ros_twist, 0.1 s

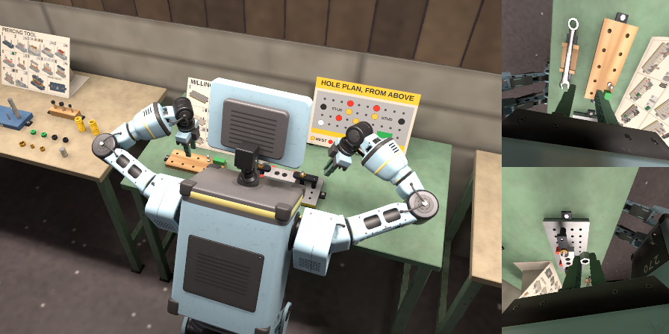R 400 -207 199, -12 42 -90, -96 -27 0, 16. L 375 336 167, 0 0 -100, 100 -1 0, 36. Base. Camera -774 -371 1468, 64 25 -73, 33 -94 -4

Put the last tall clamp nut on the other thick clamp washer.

right_twist: {linear: {x: 0.004, y: 0.030, z: 0.027}, angular: {x: 0.00, y: 0.00, z: 1.57}}
right_gripper: {position: 0.000}
left_twist: {linear: {x: 0.000, y: 0.000, z: 0.000}, angular: {x: 0.00, y: 0.00, z: 0.00}}
left_gripper: {position: 0.036}
cmd_vel: {linear: {x: 0.000, y: 0.000}, angular: {z: 0.00}}
